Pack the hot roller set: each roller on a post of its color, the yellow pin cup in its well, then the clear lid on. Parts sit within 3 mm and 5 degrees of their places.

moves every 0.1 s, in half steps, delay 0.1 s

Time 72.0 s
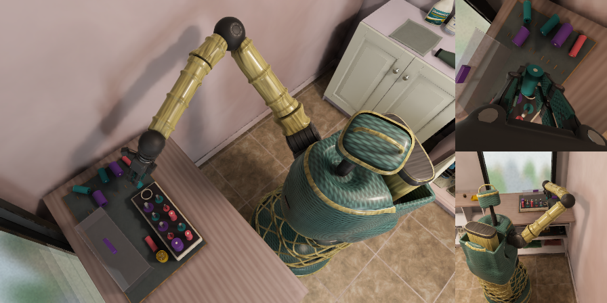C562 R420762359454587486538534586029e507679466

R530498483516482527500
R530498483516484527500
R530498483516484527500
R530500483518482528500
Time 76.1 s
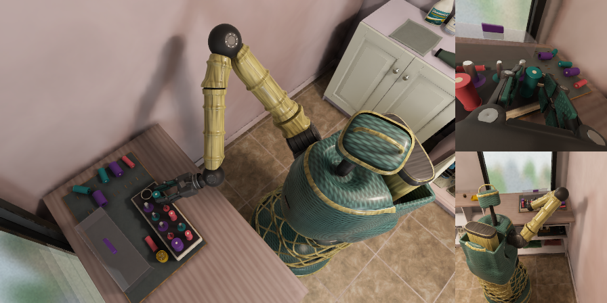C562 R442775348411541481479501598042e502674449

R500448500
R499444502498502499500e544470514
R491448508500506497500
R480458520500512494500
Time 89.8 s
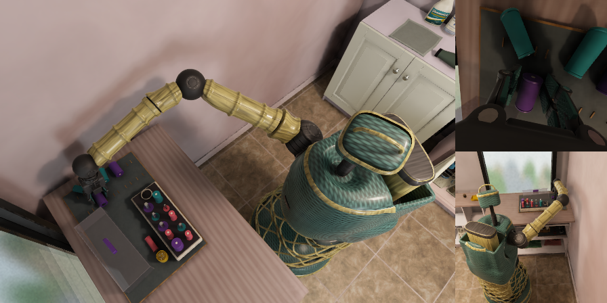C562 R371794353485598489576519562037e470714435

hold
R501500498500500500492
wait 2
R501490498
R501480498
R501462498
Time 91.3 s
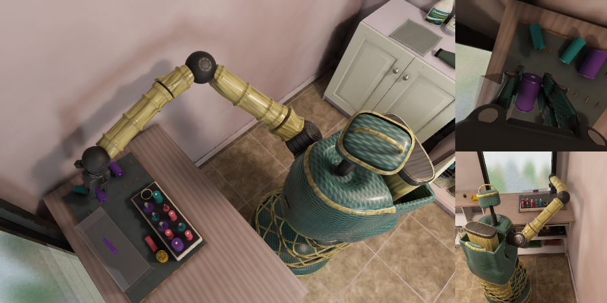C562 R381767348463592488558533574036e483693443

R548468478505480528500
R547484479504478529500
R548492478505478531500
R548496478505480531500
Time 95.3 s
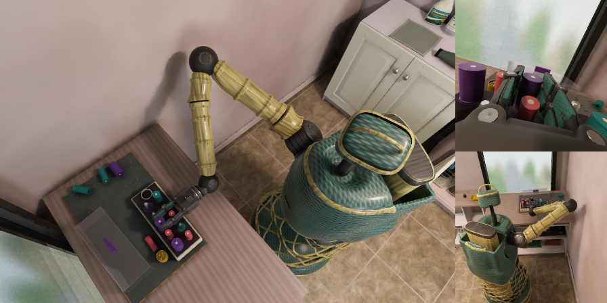C562 R446775321426500432432500574036e480710460

R501510498
hold
R500500500
hold
hold
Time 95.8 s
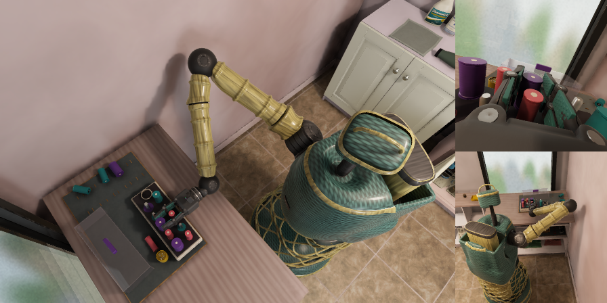C562 R446777321426500433433500574036e480711460

R501500498500500500510
R501500498500500500508
hold
hold
R500498500
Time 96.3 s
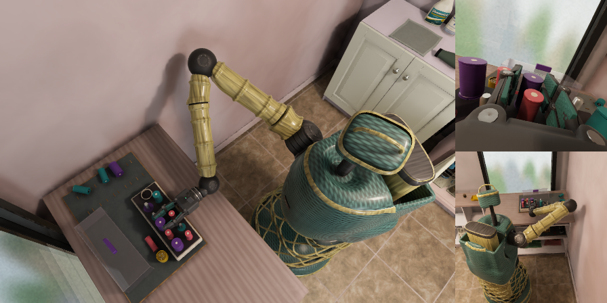C562 R446777321426500433433500574045e480711460

R500488500
R500476500
R500462500
R500452500e525462505
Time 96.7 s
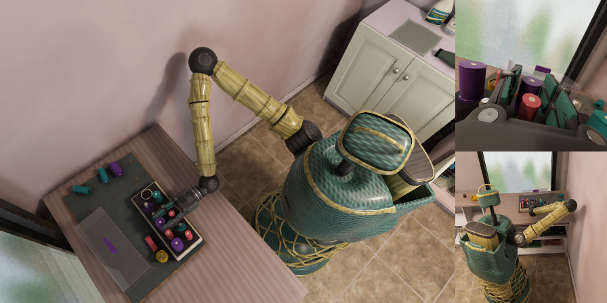C562 R446773321426500433433500574045e482708461

R499448502501502498500e528460508
R496454505501504496500e526468512
R483470517498506487500e526478519
R471484528496512480500e524478521
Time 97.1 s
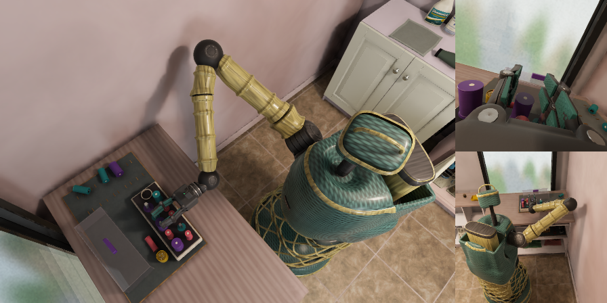C562 R444763322424503435435503576045e488701464

R464494535496516473500e526478519
R459500542496518468505e530476520
R457500545495520466500e533472517
R457502545496520468500
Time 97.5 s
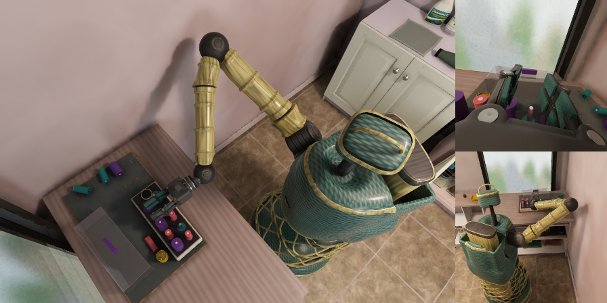C562 R436762330419517443446517582050e494696469

R458502543497520466500
R458500543497522466500
R458500543497522466500
R456502542499522467500
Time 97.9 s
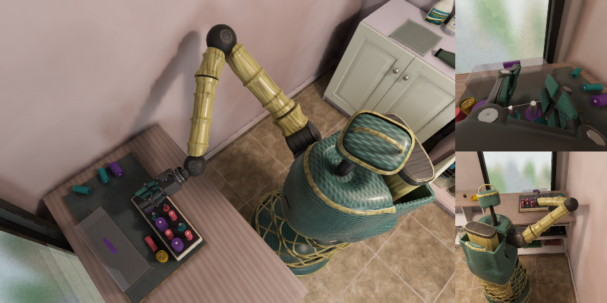C562 R427763340418536455465531589050e500689470

R459502542499522467500
R462502541497522466500e531450476
R462500541497520466500
R462500541499522467500
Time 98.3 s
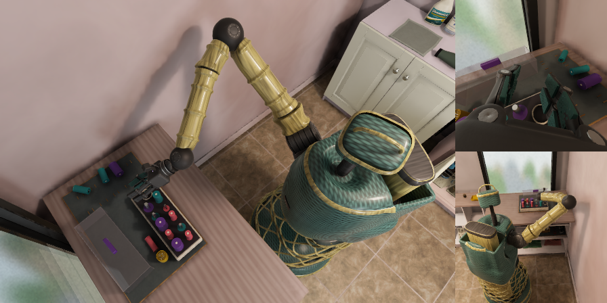C562 R417763349424555467488538592050e507680467

R462500541499522467500
R462500538496522468500
R462500538496524468500
R465502538498524469500
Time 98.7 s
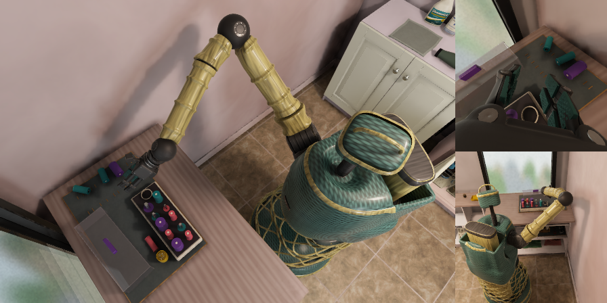C562 R408763358435572477513540591050e508675462

R465502538496522468500
R466502537496522468500
R468504538496524468500
R467506535495524469500
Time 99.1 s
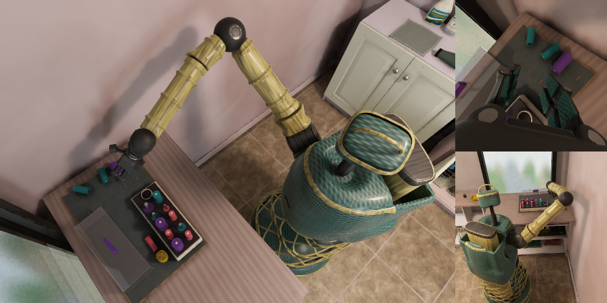C562 R400764367453587486541535584050e503680461

R467516535495524469500
R466532537495522469500
R467548535493522471500
R470554532494522474500
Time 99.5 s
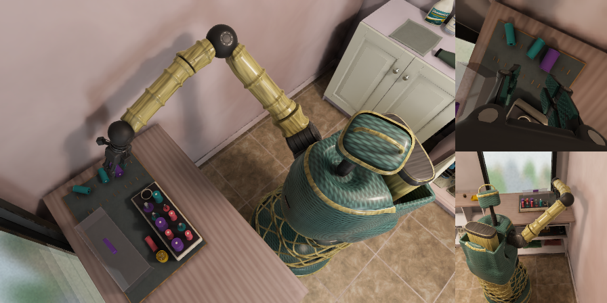C562 R393769374471595489560528575050e495688460

R475554526495520478500
R480552520497516482500
R490540512498508490500
R496526505
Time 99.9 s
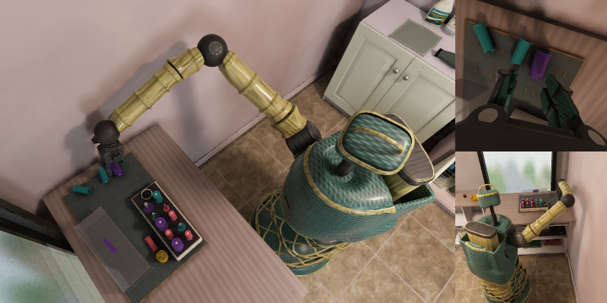C562 R388781380485598488573519566050e488695458

R500512500500500500500
hold
hold
hold
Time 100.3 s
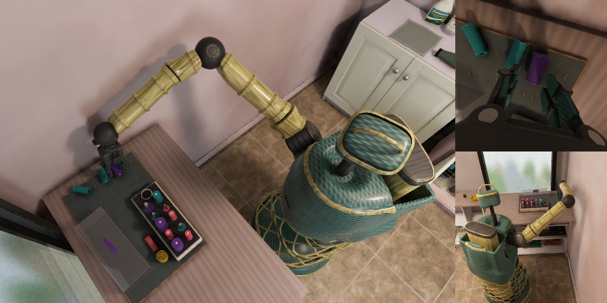C562 R387783380485598488573519565050e488696458

R501510498
R501522498
R501536498
R500542500
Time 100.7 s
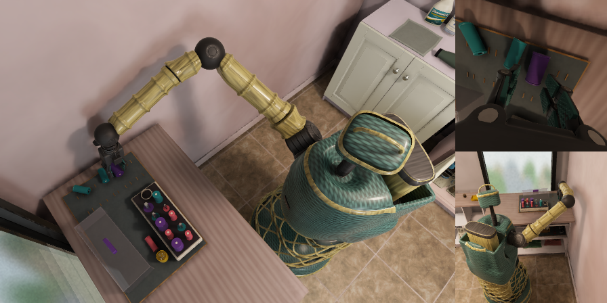C562 R388786380485598488573519565050e487697458

R500538500
R501528498
R503514500
hold
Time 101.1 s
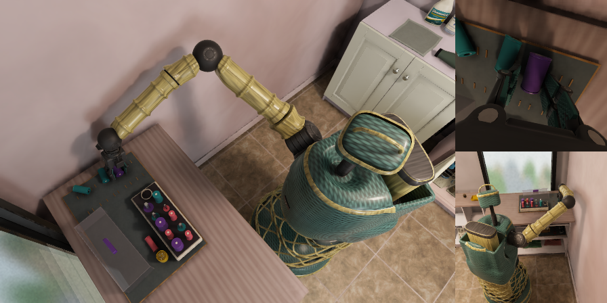C562 R388794380485598488573519565050e485700457

hold
R500498497498500499480
hold
R500500500
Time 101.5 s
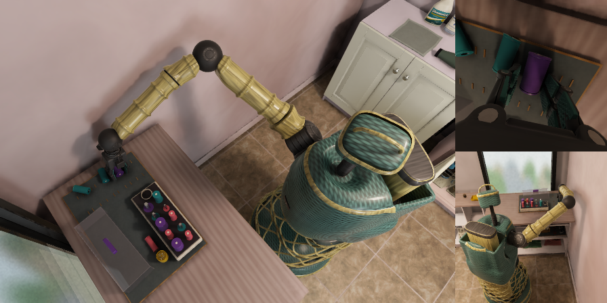C562 R388794380486598488573519565042e485700458

hold
hold
R501500498502500501492
hold
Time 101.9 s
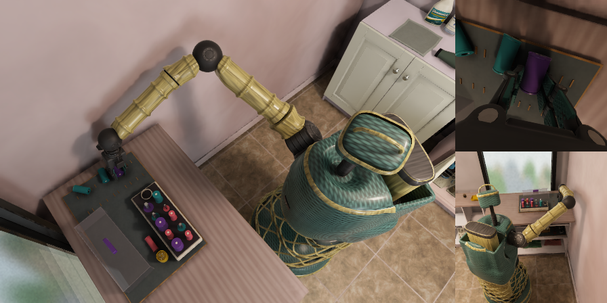C562 R388794380485598488573519565037e485700458

hold
hold
R501492498497502500500
R504480495496504499500
R512460486490510499500
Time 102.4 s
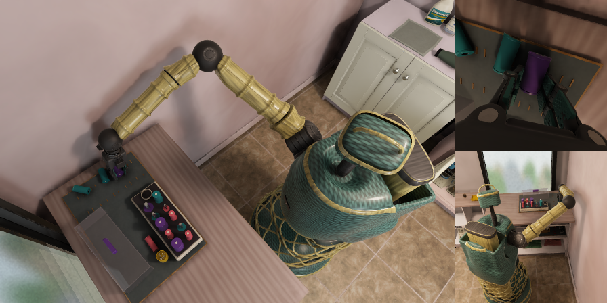C562 R388793380485598487574520564037e486699458

R518444479483516501500
R525432474477522502500
R530428471472524499500
R532426469469524500500
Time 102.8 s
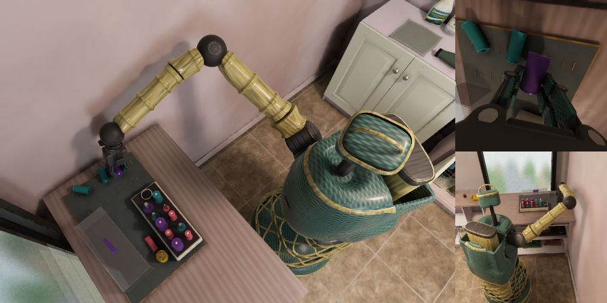C562 R392781375482595476582528550037e492695465

R532428469469524500500
R530432468469524500500
R527442468469524500500
R527460468469524500500
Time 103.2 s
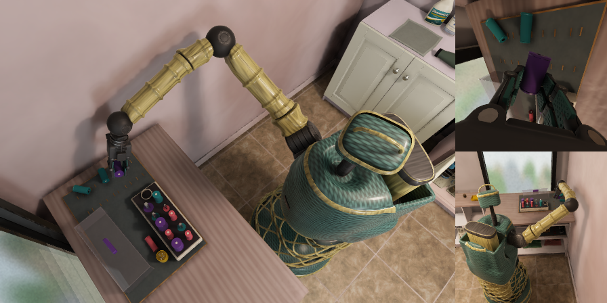C562 R399766368476588458589537526037e500693473

R527476471469522500500
R529488469467520501500
R529492469467522501500
R530496471467522501500
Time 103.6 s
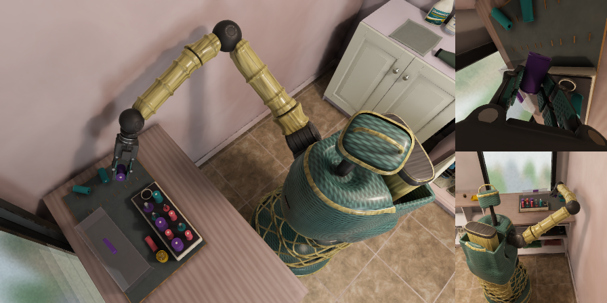C562 R405761361468575443592540501037e505693480

R527498471467520501500
R529498472467520501500
R527498471467520501500
R527498471467520501500
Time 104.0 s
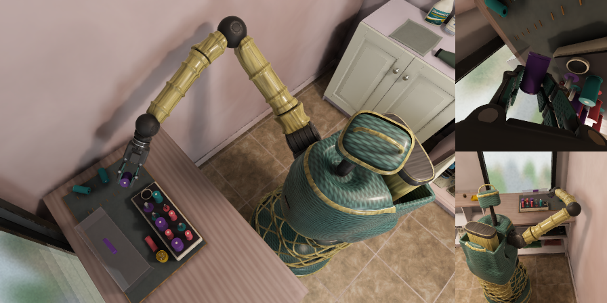C562 R412761355456558431589537474037e510689482

R527496471466520500500
R527496471466520500500
R526496472467520501500
R526496472469518502500
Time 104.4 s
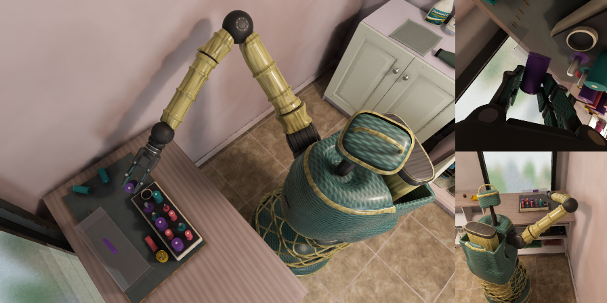C562 R417760349446542426584528455037e515676471

R528496474466518503500
R525498477465518504500e486484464
R524498475465518504500e477498472
R525498474465518504500e468510476
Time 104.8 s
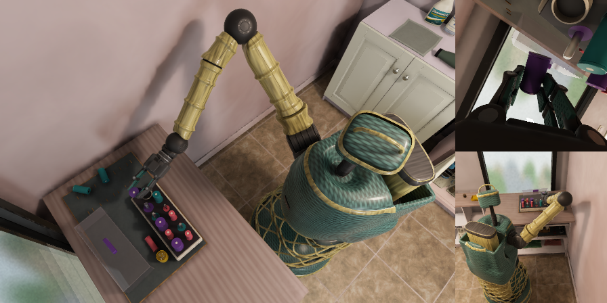C562 R423759344435522427576516437037e513672462

R524498475468518504500e464518480
R520504483472514505500e460524485
R515510486478510505500e462528489
R508512491487506502500e471524494
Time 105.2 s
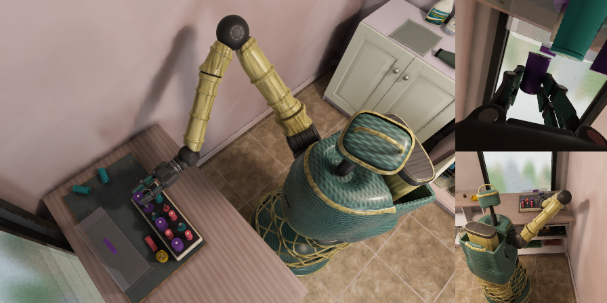C562 R428760340426504432568502426037e505676458

R504512495494502500500e483514496
hold
hold
hold
